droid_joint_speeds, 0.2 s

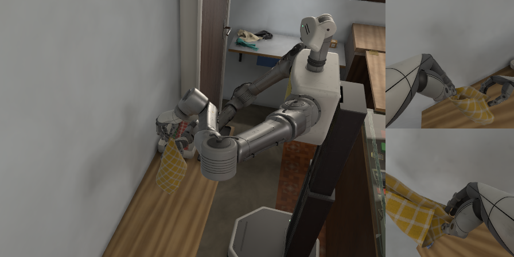R joints 37 16 -71 75 -1 6 128, 568 205 211, -29 94 -18, 96 29 -7, 27, tips 15 29 134, 25 72 135, 7 72 135, -12 71 132. L joints 79 80 -84 140 49 -72 92, 563 253 423, 0 0 -100, -100 -8 0, 0, tips 17 -44 135, 18 -58 136, 6 -54 135, -11 -51 131. Torso joints 910. Base. Camera 178 1222 1371, 21 -72 -66, -96 -29 1

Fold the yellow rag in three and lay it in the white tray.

[0.00, 0.00, 0.00, 0.00, 0.00, 0.00, 0.00, 0.82, 0.003, 0.013, 0.000, 0.000, -0.023, 0.000, 0.000, -0.018, 0.000, 0.000, -0.022, 0.000, 0.00, 0.00, 0.00, 0.00, 0.00, 0.00, 0.00, 1.00, 0.000, 0.000, 0.000, 0.000, 0.000, 0.000, 0.000, 0.000, 0.000, 0.000, 0.000, 0.000, 0.000, 0.000, 0.000, 0.00]
